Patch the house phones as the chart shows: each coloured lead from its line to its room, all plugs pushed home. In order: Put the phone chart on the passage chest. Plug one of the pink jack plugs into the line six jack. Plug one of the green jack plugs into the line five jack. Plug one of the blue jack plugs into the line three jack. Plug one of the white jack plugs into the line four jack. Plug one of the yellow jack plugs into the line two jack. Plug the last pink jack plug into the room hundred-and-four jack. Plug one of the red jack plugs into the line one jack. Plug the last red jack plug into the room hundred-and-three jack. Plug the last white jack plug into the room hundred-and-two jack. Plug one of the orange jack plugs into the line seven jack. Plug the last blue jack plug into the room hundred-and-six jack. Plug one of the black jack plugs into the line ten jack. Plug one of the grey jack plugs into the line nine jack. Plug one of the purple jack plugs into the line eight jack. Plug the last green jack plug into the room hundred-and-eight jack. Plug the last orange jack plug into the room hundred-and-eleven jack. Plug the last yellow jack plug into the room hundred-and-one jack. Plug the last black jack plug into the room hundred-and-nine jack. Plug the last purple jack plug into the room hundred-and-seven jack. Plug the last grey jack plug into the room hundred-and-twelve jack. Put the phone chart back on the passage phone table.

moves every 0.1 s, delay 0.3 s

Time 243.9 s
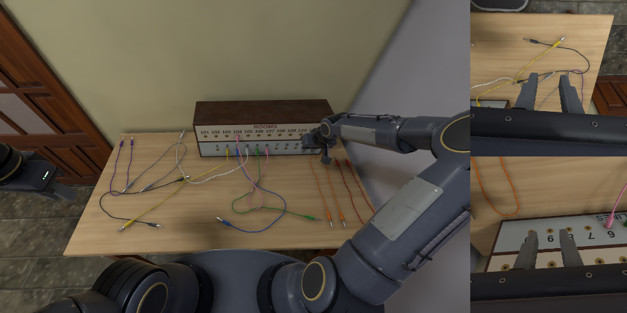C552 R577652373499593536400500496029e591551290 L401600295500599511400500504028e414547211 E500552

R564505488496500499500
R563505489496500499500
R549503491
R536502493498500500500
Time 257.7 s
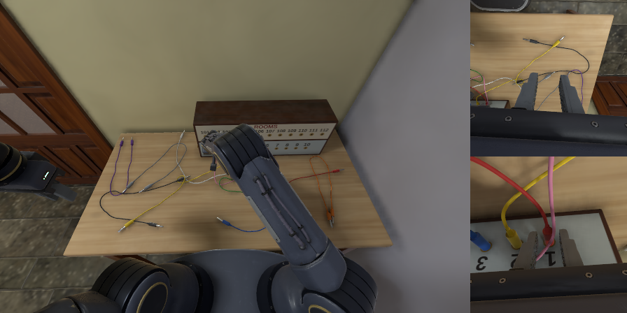C552 R478678391499587550400500497029e502575308 L402600295500599511400499504028e414547211 E500552

hold
hold
R502488491
R503477483
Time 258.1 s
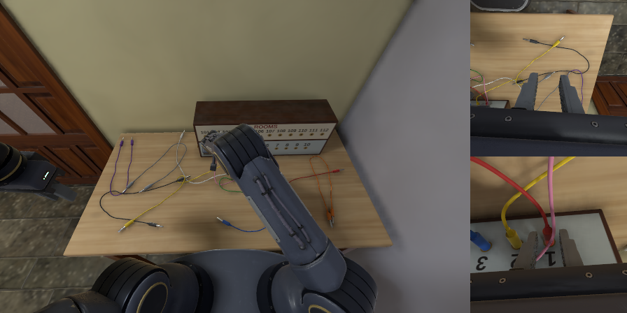C552 R478678391499587550400500497029e502575308 L402600295500599511400499504028e414547211 E500552

R509472474500501500500
R517477466500502500500
R528486457500504500500
R539494450500506500500
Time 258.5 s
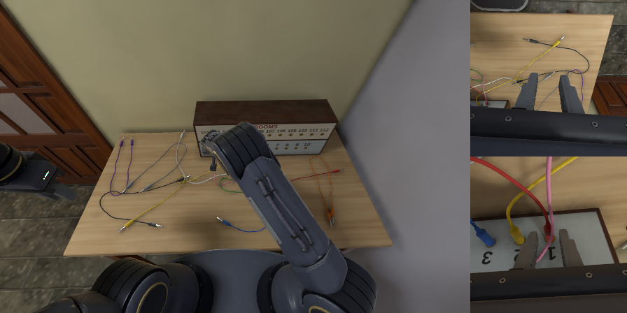C552 R479672387498586550400500497028e503567302 L402600294500599511400500504028e414547211 E500552

R548499450500508500500
R552499453500510500500
R557500459499514500500
R562500466499517500500
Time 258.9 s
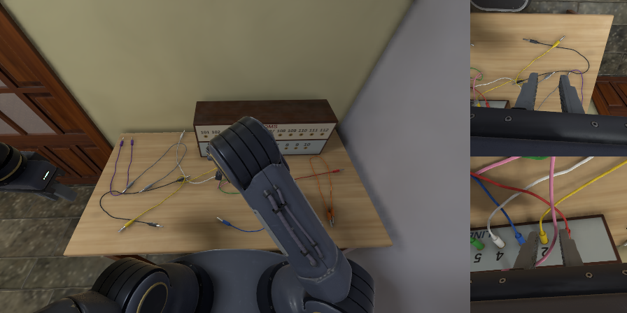C552 R491667369501586550400500503029e503555290 L402600295500599511400500504028e414547211 E500552

R566500475500520499500
R569499482500522499500
R570499490500524500500
R572500495500526500500
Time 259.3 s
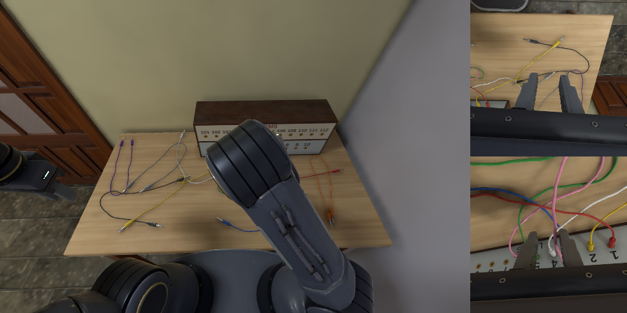C552 R515667354511587549403499523029e505550283 L402600295500599511400500504028e414547211 E500552

R572500498500527499500
R571500499500527499500
R570499500500527500500
R572499500500527500500
